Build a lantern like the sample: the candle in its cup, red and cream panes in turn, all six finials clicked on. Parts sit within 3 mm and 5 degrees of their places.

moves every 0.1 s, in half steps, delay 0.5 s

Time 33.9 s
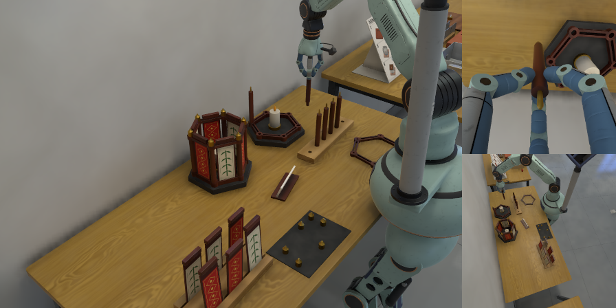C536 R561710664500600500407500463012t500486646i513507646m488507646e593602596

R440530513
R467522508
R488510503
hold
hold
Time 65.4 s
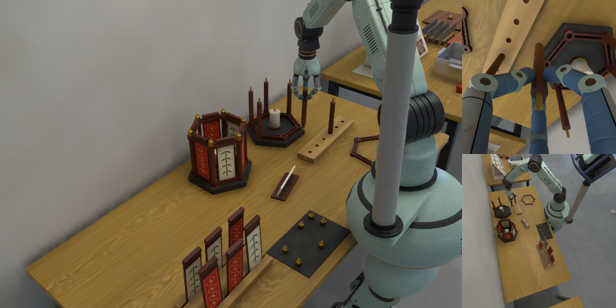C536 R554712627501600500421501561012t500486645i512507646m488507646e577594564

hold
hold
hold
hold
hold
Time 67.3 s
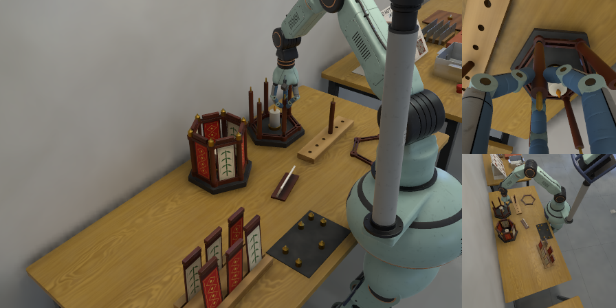C536 R539720628500600500421500561012t500486645i512507646m488507646e568602568

hold
R500498500
R500490500
R500490500
R500494500
hold
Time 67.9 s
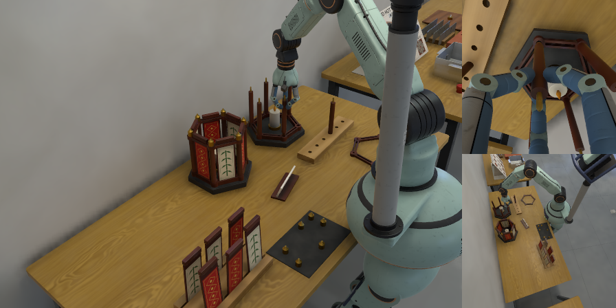C536 R539721628500600500421500561012t500486645i513507645m488507645e568602569

hold
hold
hold
R498502499
R498504499
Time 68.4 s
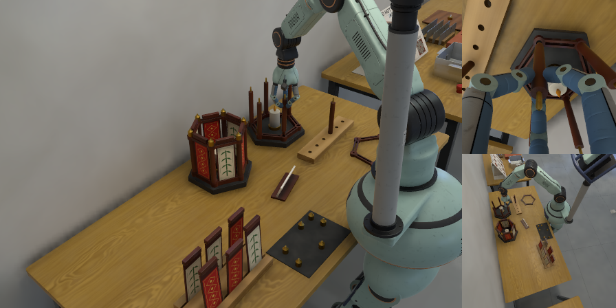C536 R539720628500600500421500561012t500486646i513507646m488507646e569601568

R500506500
R500508500
R500508500
R500508500
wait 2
R501498498
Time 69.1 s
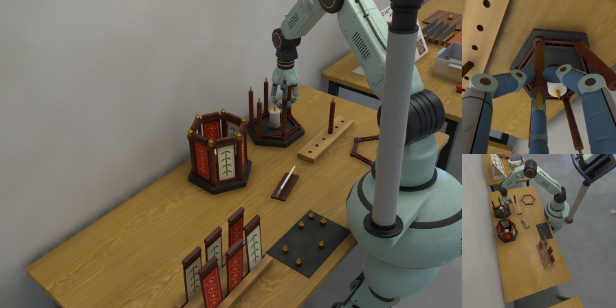C536 R538721628500600500421500561012t500486646i513507646m488507646e568602568

R501492498
R502490501
hold
hold
hold
R501500498
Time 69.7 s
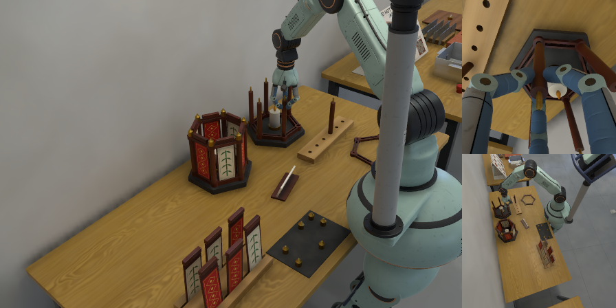C536 R538721628500600500421500561012t500486646i513507646m488507645e568602568

R500500497
R500502497
R500504500
R500506500
R500506500
R500508500
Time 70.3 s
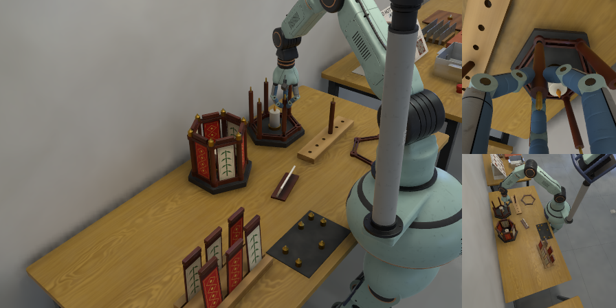C536 R539720628500600500421500561012t500486646i513507646m488507645e569601568

R500508500
R500506500
hold
hold
hold
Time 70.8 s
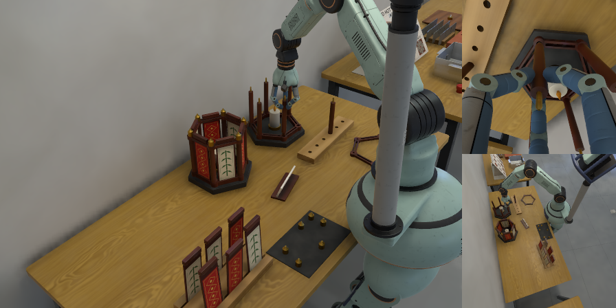C536 R539721628500600500421500561012t500486646i513507646m488507645e568602568

R500508500
R500516500
R500518500
R500514500t500513493m516492490
hold
hold
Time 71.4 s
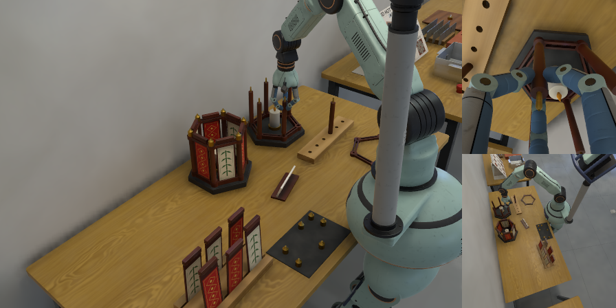C536 R539722628500600500421500561012t500486646i513507645m488507645e568602569

Rt500510495i488493493m513494493
R500504500t500503499i496497498m504498498
Rt500499500i501500500m499500500
Rt500497500i502501500m497501500
Rt500495500i504502500m496502500
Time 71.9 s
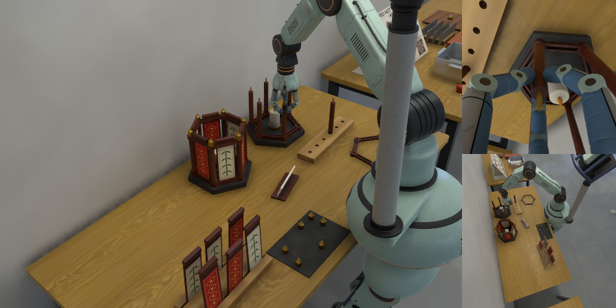C536 R539725628500600500421500561012t500486645i513507646m488507646e567604570

Rt500493500i505503500m494504500
hold
Rt500497501i503502501m497502501
R500498500
R500496500
R500490500
R500478500
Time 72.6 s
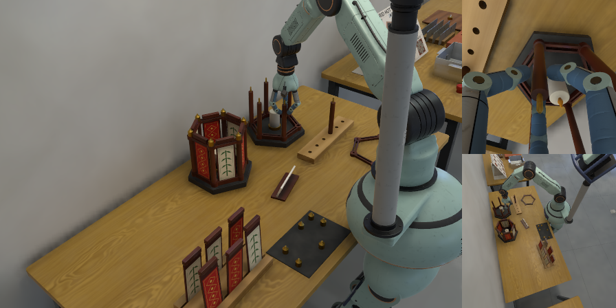C536 R539726628500600500421500561025t500479646i518510646m482510646e567604570

R500462500
R502442501
R509430502
R535438506
R563454512
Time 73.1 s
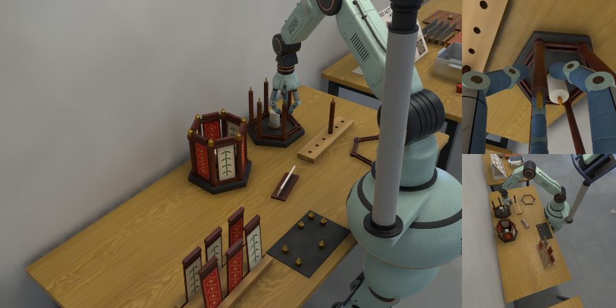C536 R539724628500600500421500561029t500477647i520511647m480511647e568604570

R585476516
R597492520
R603504522
R603512522
R600520519
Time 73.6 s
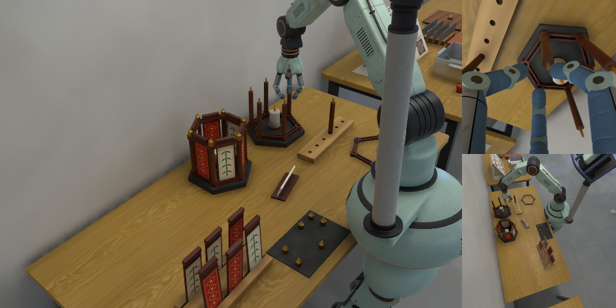C536 R544709629500600500421500561029t500477647i520511647m480511647e572596565

R591524518
R569526514
R546524509
R521514505
hold
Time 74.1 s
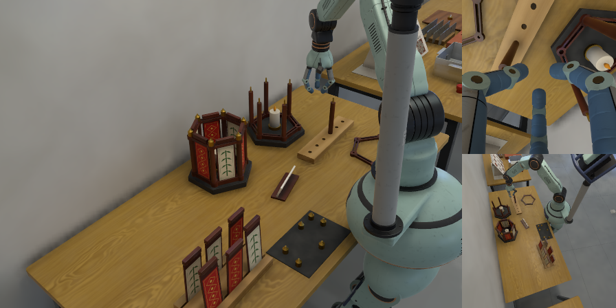C536 R571709634500600500421500561029t500477647i520511647m480511647e584593566

R500500500
hold
R500504500
R498520499
R498538499
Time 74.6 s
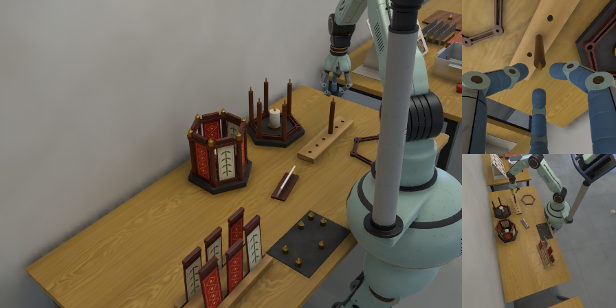C536 R584714637500600500421500561029t500477647i520511647m480511647e591595570

R499550502
R499556502
R499550502
R500540500
R501522498
hold
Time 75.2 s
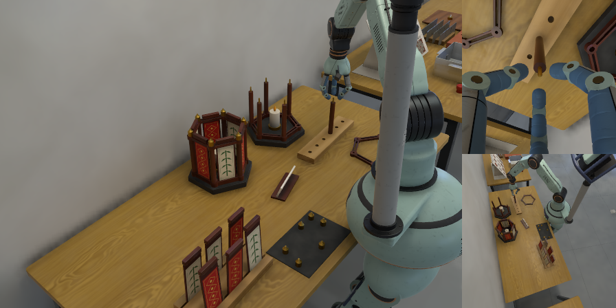C536 R584718637500600500421500561029t500477647i520511647m480511647e591597572

R500500500
hold
Rt500505500i495498500m505497500
Rm509495500
Rt500505500i495497500m505497500
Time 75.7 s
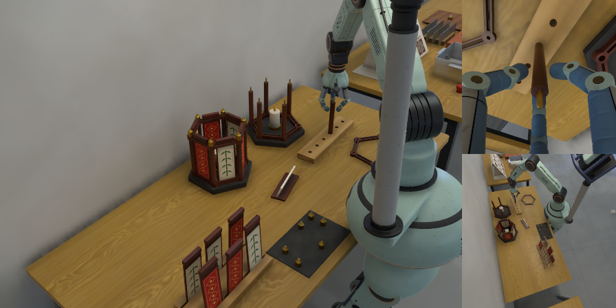C536 R584730637500600500421500561029t500477647i520511647m480511647e590603577

Rt500505500i495497500m505497500
Rt500503500i497498500m501499500
Rt500504498i494496497m507496497
Rt500509495i487493492m514492492
Rt500514492i481489488m520489487
hold
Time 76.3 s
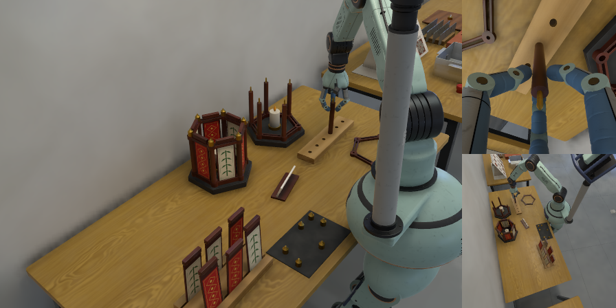C536 R584730637500600500421500561018t500482647i516509647m486508647e590603577

R500496500i483490489m518490488
R500488500
R500474500
R498460499
R496446499
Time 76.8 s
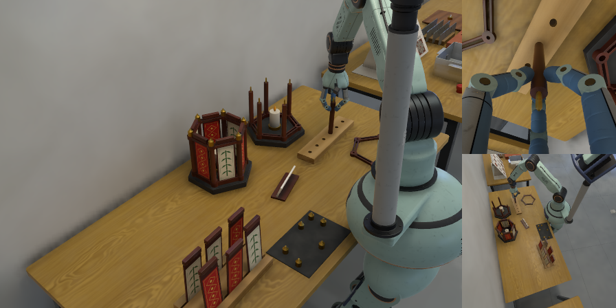C536 R584730637500600500421500561012t500485646i513507646m488506646e590603577

R490438503m517493490
R464446511
R436460520
R417478525
R410496528i482488488m518494490
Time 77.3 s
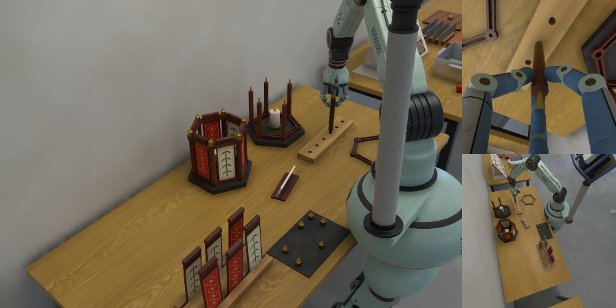C536 R584725637500600500421500561012t500486646i513508646m489505645e590600575

R411514526
R421524523
R445530517
R471530509
R490518503
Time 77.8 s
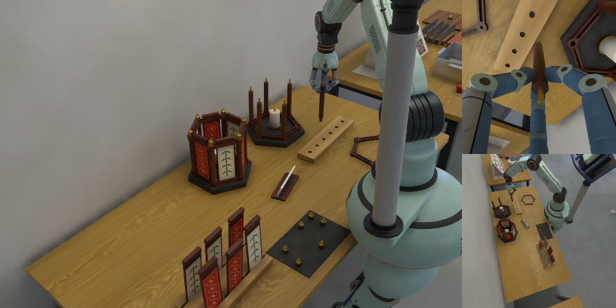C536 R572712640500600500421500561012t500486646i513508646m489505645e585598572

R497506500
hold
hold
R500496497m518495490
R498494496
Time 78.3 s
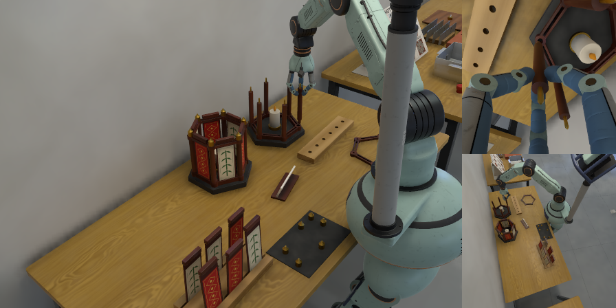C536 R554718646501600500421501561012t500486646i514508646m489505645e576607577

R498498496
R500504497
R500506500
R500508500
R500508500
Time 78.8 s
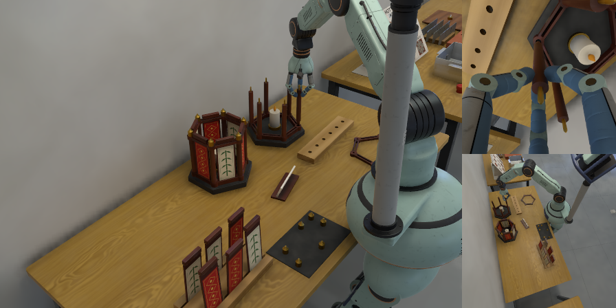C536 R554718645500600500421500561012t500486645i514508646m489505645e576607577

R500508500
hold
Rm518495491
hold
hold
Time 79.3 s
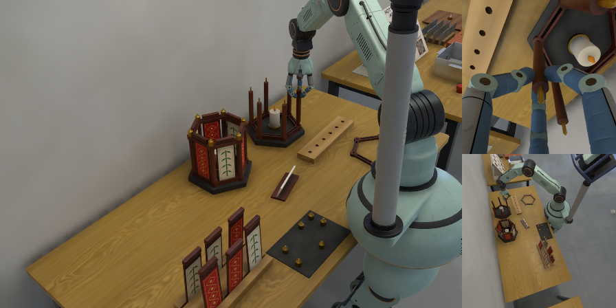C536 R553720645500600500421500561012t500486645i514508646m489506645e576608577

R503508500
R504514501
R504516501
R502514501
R500510500
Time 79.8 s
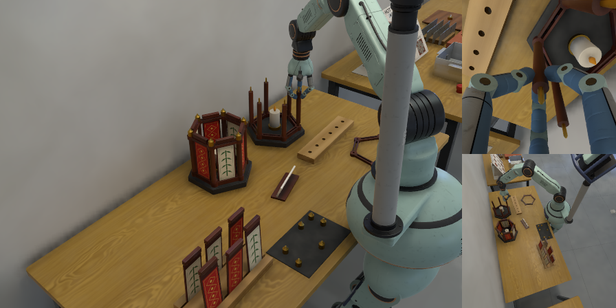C536 R553721645500600500421500561012t500486645i514508646m490506646e576608577

hold
hold
Rt501509495i485491491m513496493
Rt500503499i495497498m505499498
Rt500499500i501500500m499501500
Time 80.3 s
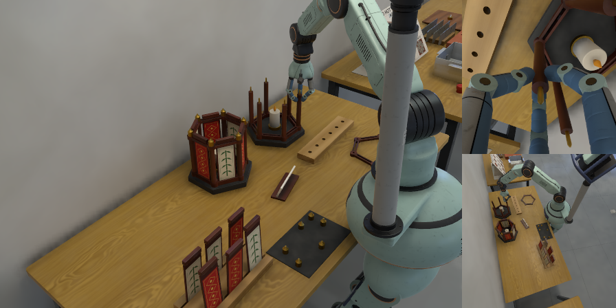C536 R554724645500600500421500561012t500486645i514507646m490506646e576610578

R500502500t500497500i502501500m497502500
Rt500495500i504502500m496502500
Rt500482500i514509499m482510500
Rt500472501i523514500m474515501
Rt500465501i529518500m468519501
Rt500475500i522513500m476514500
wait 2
